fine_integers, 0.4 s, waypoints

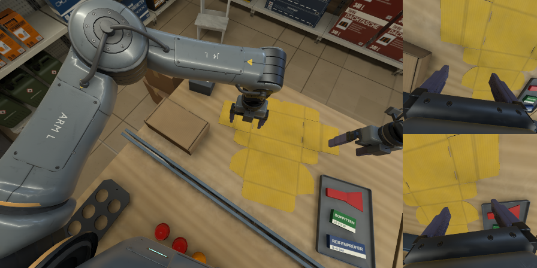R 541 -415 1030, -1 10 -99, 5 -99 -10, 94. L 519 -50 1029, 0 -11 -99, 5 -99 11, 94. Base. Camera 213 19 1574, 34 12 -93, 34 -94 0
54131,-41526,103019,-30354,-828,52,9400,51921,-5017,102879,30345,741,-32,9400,0,0,0

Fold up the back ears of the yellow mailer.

54115,-41545,93971,-30355,-827,53,9400,51920,-5017,93847,30346,741,-36,9400,-17,16,0
